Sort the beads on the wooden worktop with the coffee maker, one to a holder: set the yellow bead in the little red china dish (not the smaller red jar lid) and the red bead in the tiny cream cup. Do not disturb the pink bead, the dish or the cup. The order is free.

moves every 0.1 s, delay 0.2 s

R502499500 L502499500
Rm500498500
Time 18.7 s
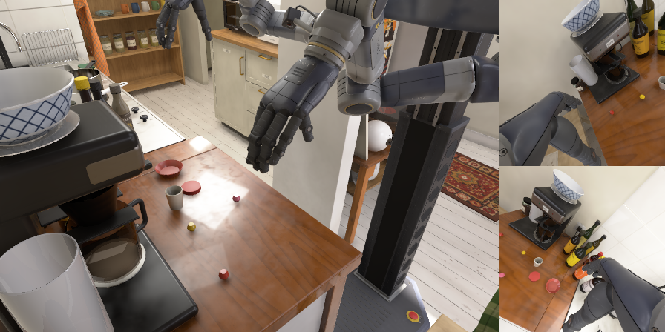C534 R463547461500600500421500439096t515488623i521606624m504606625r487607622l472604602e507545532 L513565363500600500579500561096t515512623i521394624m504394625r487393622l472396602e562566425

Ri498500500m500481499r500489501l500498501
Ri496500500m500456485r500458494l502476507
Ri495500500m502445462r502437467l506446496
Rm502459456r503449447l507439468
Ri498500500m502482469r502477457l505461455
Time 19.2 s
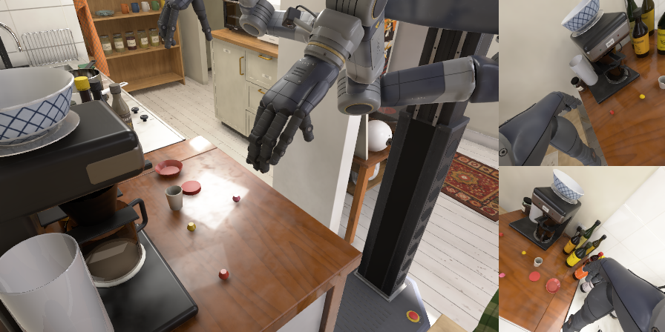C534 R463547461500600500421500439080t515488623i517606624m504561609r488563614l474577609e507545532 L513565363500600500579500561096t515512623i521394624m504394625r487393622l472396602e562566425

Rl501489465
Rm500499494r500500496l500500486
Rt500501500i500499500m500500495r500501495l500501494
R503503495t500509501i500491501l501501496
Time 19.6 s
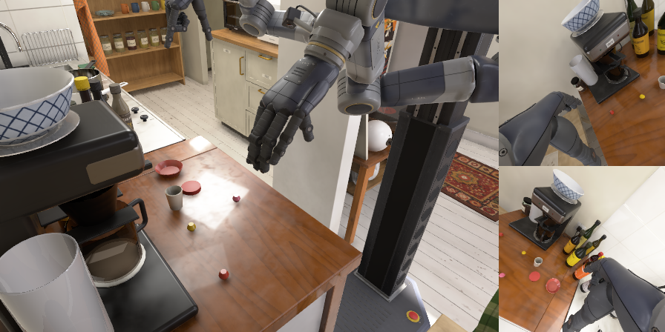C534 R463547461500600500421500439072t515488623i516605624m506543578r490540571l478538563e507545532 L513565363500600500579500561096t515512623i521394624m504394625r487393622l472396602e562566425

R505509487500498500500t500513501i500489501
R507517477500496500500t500515501i500485501r500500499
R508525467500495500500t500513500i500486500
R509530461500494501500t500513500i500487500
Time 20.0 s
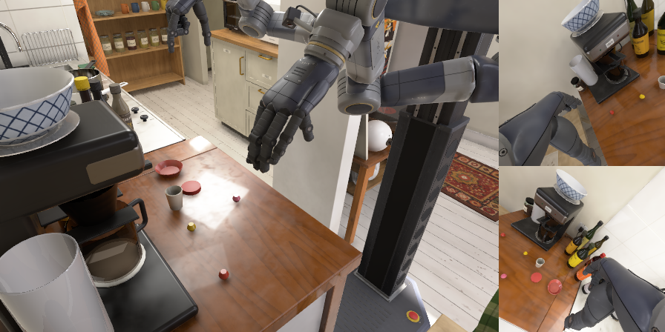C534 R464551456500600500423500437053t515500624i516593625m506544574r490541566l479539560e506548530 L513565363500600500579500561096t515512623i521394624m504394625r487393622l472396602e562566425

R510531459500493501500t500514500i500488500e491514484
R511531459500493500500t500513500i500488500
R511531459500492500500t500501500i500499500
R511531459499491500500t500509499i500490499m500500499r500500498l500500499
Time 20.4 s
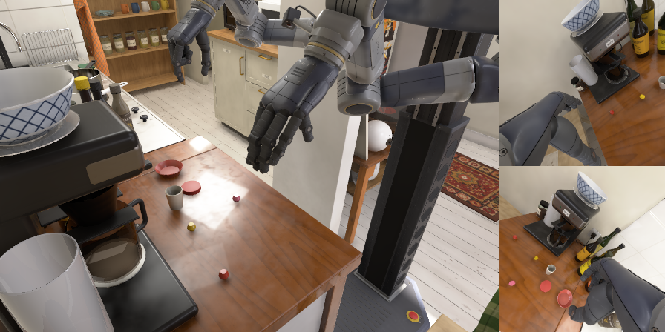C534 R467565438500600501429501429028t515517624i516576625m506543574r490540566l479539560e501554522 L513565363500600500579500561096t515512623i521394624m504394625r487393622l472396602e562566425

R511532459499491500500t500501500i500497500m500500501r500499500l500499500
R510532459500492501500t500503500r500500501e493513475
R510532459500492501500t500507499i500493499m501500500r501500500l501500500e494511474
R511531459499491500500t501519496i502482495m500500497r500500497l501501498e496515474
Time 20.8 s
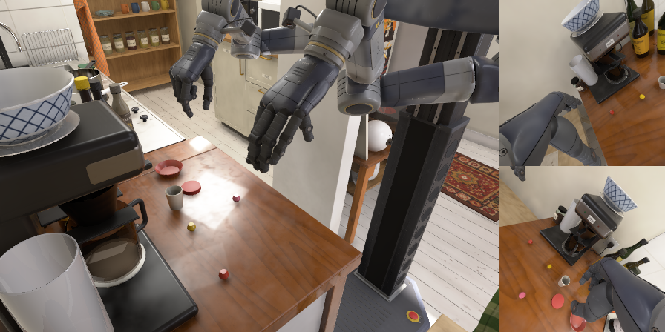C534 R471580420500600501440501420022t515521624i516571625m506543574r490540566l479539559e497561511 L513565363500600500579500561096t515512623i521394624m504394625r487393622l472396602e562566425

R511532460499491500500t500504499i500496499m500500499r500500499l500501500e497515472
R510532460500492501500t500494501i499508501m500500501r500500501l500500501
R510531459500492501500i498513503r500500502
R511530458499493500500
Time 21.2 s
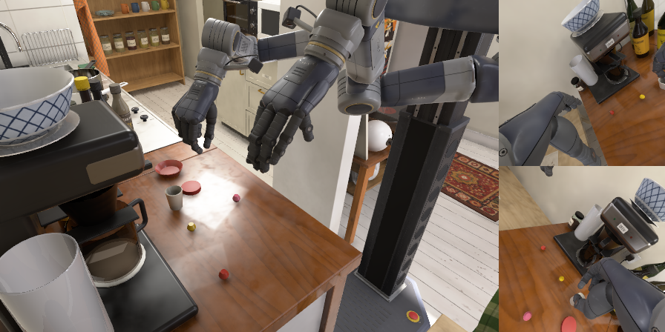C534 R475594401500600501451501413011t515528623i516565624m506543573r490540565l479539559e496567498 L513565363500600500579500561096t515512623i521394624m504394625r487393622l472396602e562566425

R512530458499494500500
R513528457500494501500e503506464
R513525456500496501500
R514522456499498500500
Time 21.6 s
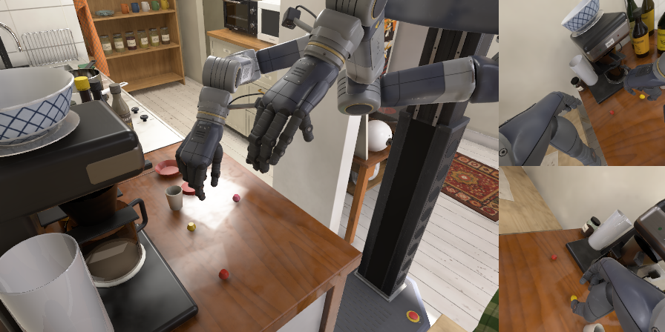C534 R479608382500600501460501408020t515522624i515572625m507543574r490540566l479539560e497572483 L513565363500600500579500561096t515512623i521394624m504394625r487393622l472396602e562566425

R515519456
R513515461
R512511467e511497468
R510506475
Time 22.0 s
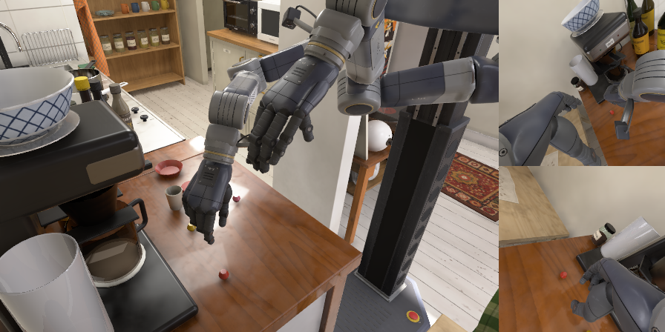C534 R485618363500600501462501407021t515522624i515572625m507543574r490540566l479539560e501574465 L513565363500600500579500561096t515512623i521394624m504394625r487393622l472396602e562566425

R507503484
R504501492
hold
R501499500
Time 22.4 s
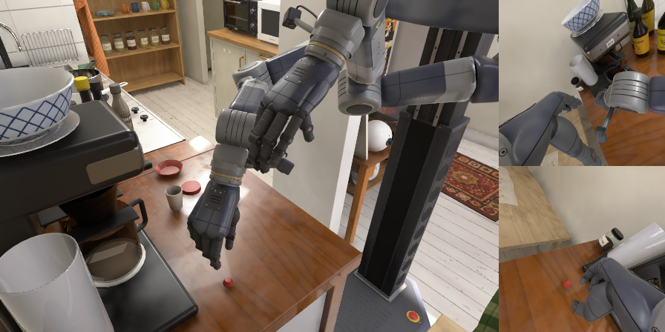C534 R488620355500600500462500407021t515522624i515572625m507543574r490540566l479539560e504572458 L513565363500600500579500561096t515512623i521394624m504394625r487393622l472396602e562566426

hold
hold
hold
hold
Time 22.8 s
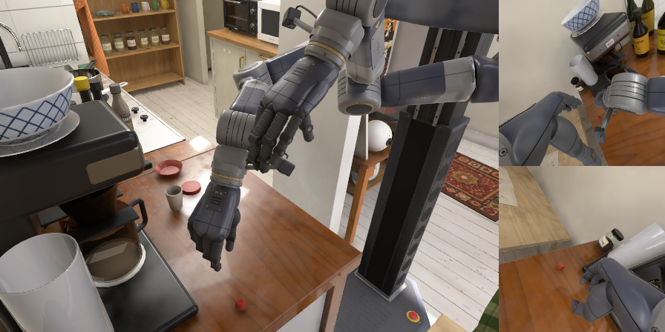C534 R488620355500600500462500407021t515522624i515572625m507543574r490540566l479539560e504573457 L513565363500600500579500561096t515512623i521394624m504394625r487393622l472396602e562566426

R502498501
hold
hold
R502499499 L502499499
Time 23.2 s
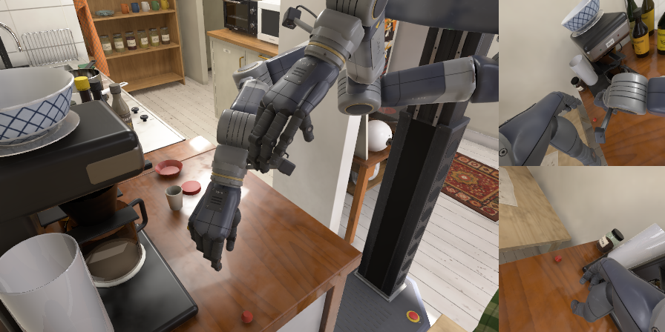C534 R488620355500600500462500407021t515522624i515572625m507543574r490540566l479539560e504572458 L513565363500600500579500561096t515512623i521394624m504394625r487393622l472396602e562566425

R504500494500502499500 L506495494
R508502487499504498500 L511490488
R512503479498507497500 L518483479
R515504473497509495500 L523478473
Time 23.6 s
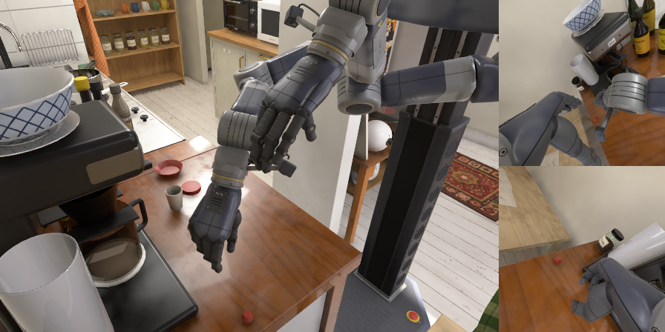C534 R489620352502600499459500409021t515522624i515572625m507543574r490540566l479539560e505572455 L515563360500600500579500561096t515512623i521394624m504394625r487393622l472396602e561565423

R516505471496510494500 L525476471
R515505472496511494500 L524477472e495472479
R513504476497509495500 L520480477e497472487
R511502482498507497500 L516484483e499478489
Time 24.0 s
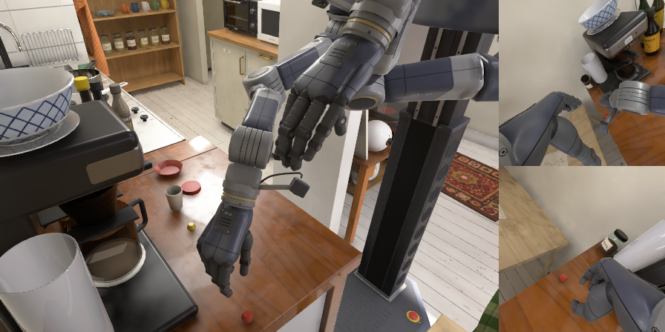C534 R496623339510599493446500416021t515522624i515572625m507543574r490540566l479539560e513572444 L525553347500600500579500561096t515512623i521394624m504394625r487393622l472396602e558555414

R508501488498505498500 L512488488e500483493
R505501492 L508492492e500489494
R503500497499501500500 Le500494496
R502499500
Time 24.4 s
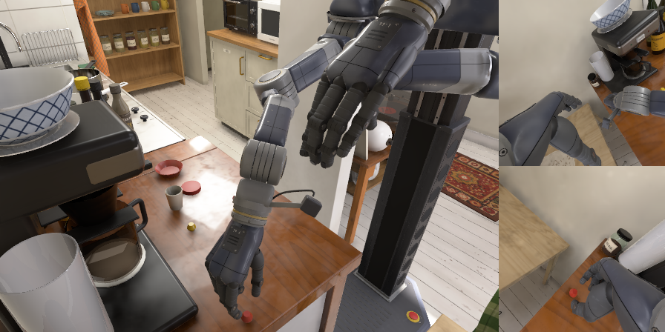C534 R499624332514599490440500420021t515522624i515572625m507543574r490540566l479539560e518571437 L530548341500600500579500561096t515512623i521394624m504394625r487393622l472396602e558547411

hold
hold
L501499501
hold
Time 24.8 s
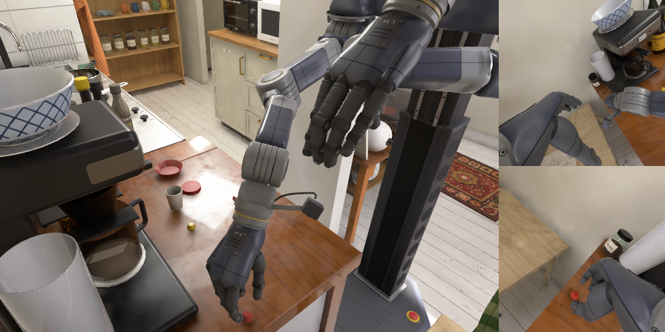C534 R499624332513599490439500421021t515522624i515572625m507543574r490540566l479539560e518571437 L530548341500600500579500561096t515512623i521394624m504394625r487393622l472396602e558547411

L502499501
R500499502
hold
R501499502
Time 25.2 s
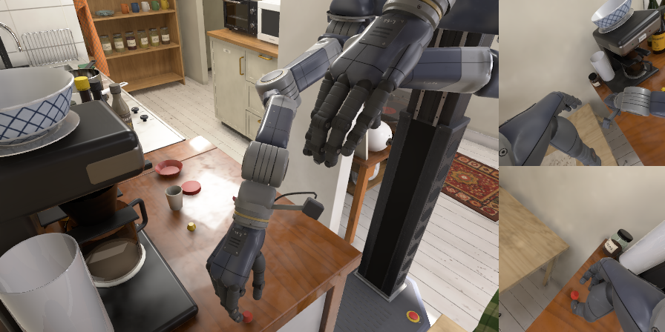C534 R499624332513599490439500420021t515522624i515572625m507543574r490540566l479539560e518571437 L531548341500600500579500561096t515512623i521394624m504394625r487393622l472396602e558547411

hold
hold
R501506501
R501512501
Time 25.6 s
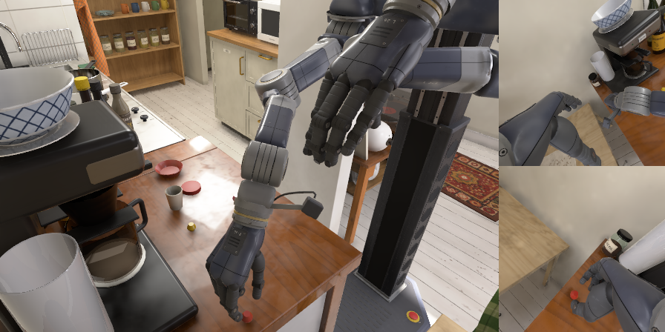C534 R499624332513599490439500421021t515522624i515572625m507543574r490540566l479539560e518571437 L531548341500600500579500561096t515512623i521394624m504394625r487393622l472396602e558547411

R501513501 L501499501
R501512501
R502509501500500499500
R501506502
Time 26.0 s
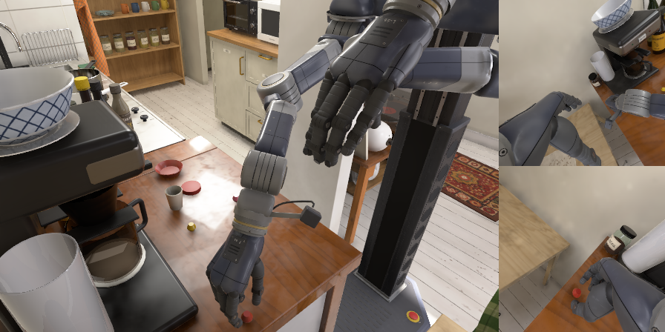C534 R499629332513599490439500420021t515522624i515572625m507543574r490540566l479539560e520574437 L531548341500600500579500561096t515512623i521394624m504394625r487393622l472396602e558547411

hold
hold
R501499501
hold
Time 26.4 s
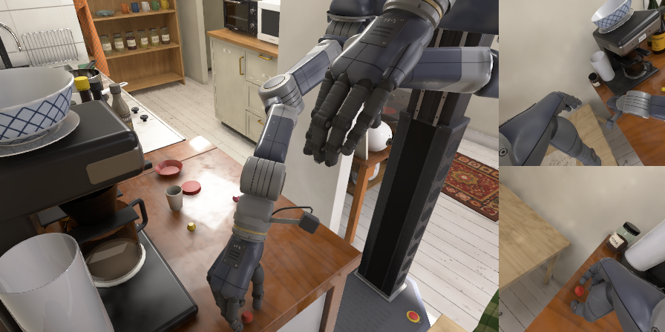C534 R499631332514598490439501420021t515522624i515572625m507543574r490540566l479539560e520574436 L531548341500600500579500561096t515512623i521394624m504394625r487393622l472396602e558547411

Rt500504500i500496500
Rt500511500i501488500
Rt500504499i500496499m500500499r500500499l500500499
Rt500501500i500498500m499500500r500501500l500500499
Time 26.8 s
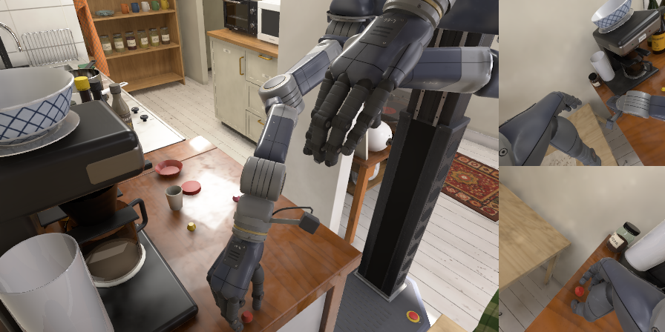C534 R499631332514598490439501420015t515526624i515568626m507543574r490540566l479539560e520574436 L531548341500600500579500561096t515512623i521394624m504394625r487393622l472396602e558547411

Rt500503500i500496500l500499500
Rt500502501i500497501l500500501
Rt500503500i500495500
Rt500501500i500497499
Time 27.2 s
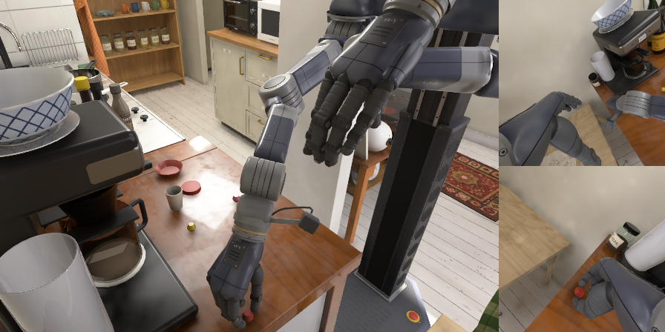C534 R499631332514598490439501420009t515530624i516563626m506543574r490541566l479539560e520574436 L531548341500600500579500561096t515512623i521394624m504394625r487393622l472396602e558547411

Rt500505499i501493498m501500498r500500498l500500498
Rt500506498m501500497r500500497l501500497
R501498502t501508498i501494498m500500497
R500490504i501494498m500500497r500500497l501501497
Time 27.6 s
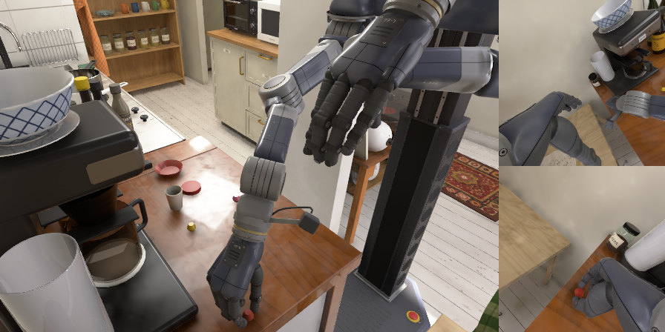C534 R499631332514598490439501420008t515530624i516561625m507543572r490541565l479539558e520574436 L531548341500600500579500561096t515512623i521394624m504394625r487393622l472396602e558547411

R497481508m500500497r500500497e489492508
R490474519t501508498m500500497l500500498
R483471530500501500500m500500497r500500497l500500498
R478476539500502500500t501509498i501493498m500500497l500500498 L501499502
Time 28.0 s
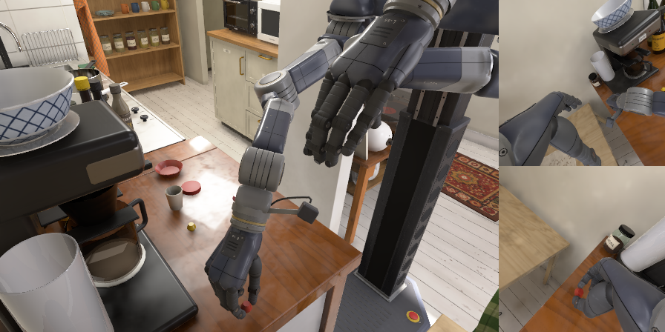C534 R497624336514598490439500421007t515530624i516561625m507544569r490541561l479540555e514572441 L531548340500600500579500561096t515512623i521394624m504394625r487393622l472396602e558547411

R476482543500503500500t501510498i501492498m500500497r499500497l500501498e475501539
R475486545500503500500t501511497i501490497m500500497l500501498e478501540
R475488545500503500500t501512497i501489497r500501498e482501539
R475490544500503499500m500501498l500501499e487504538
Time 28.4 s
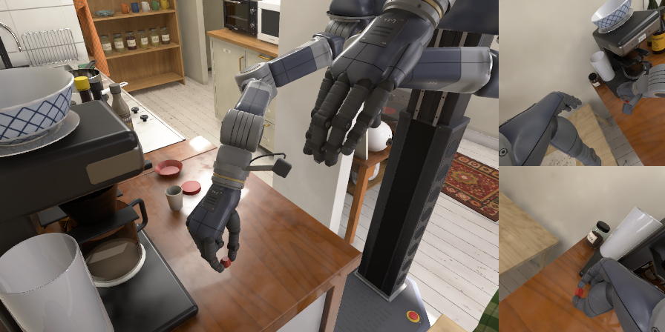C534 R486615354513599489436499423007t515531624i516561625m507544565r490541558l479540553e503572459 L531548341500600500579500561096t515512623i521394624m504394625r487393622l472396602e558547411

R474491544500503499500r500501499l500501499e490504537
R474491545500503500500e491500537
R474491545501503500500r499501499
R474491544501503500500
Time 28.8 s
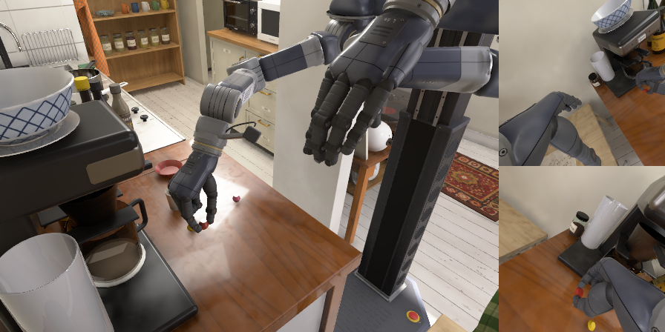C534 R474612374513598487432499427007t515531624i515561625m507545563r490542557l478542551e498574477 L531548341500600500579500561096t515512623i521394624m504394625r487393622l472396602e558546411

R475493544500503500500
R476495543500503500500e500501532
R477496541500503500500
R480498535
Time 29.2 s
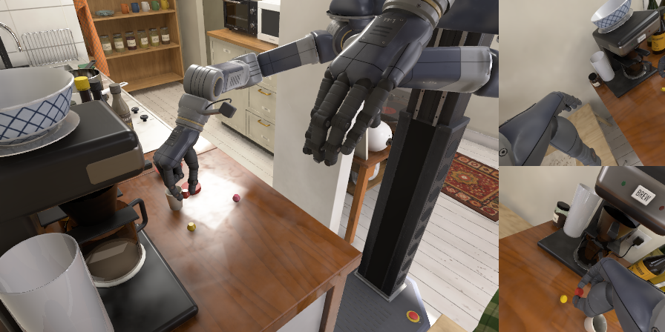C534 R462609394512598487429500430007t515531624i515561625m507545563r489542556l478542551e497575493 L531548341500600500579500561096t515512623i521394624m504394625r487393622l472396602e558547411

R484501528500501500500
R489502519501501500500
R494502512501501500500
R498501505
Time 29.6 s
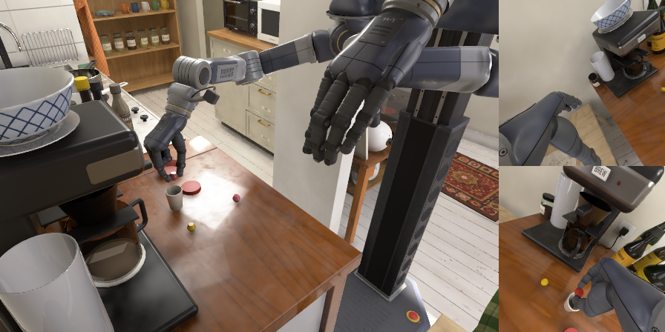C534 R454609407512598487427500431007t515531624i515561625m507545563r489542556l478542551e499577502 L530548341500600500579500561096t515512623i521394624m504394625r487393622l472396602e558547411

hold
hold
R502499500t501511497i501491497r500501499
hold
